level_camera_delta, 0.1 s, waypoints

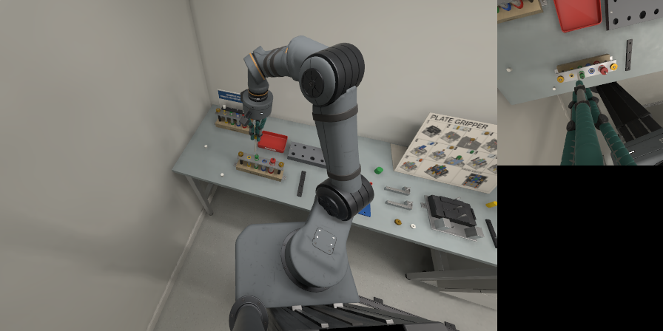R 30 582 513, 0 100 0, 98 0 22, 14. Camera 824, 0 84 54, 100 0 0

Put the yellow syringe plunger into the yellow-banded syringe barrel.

R474516492500500500494
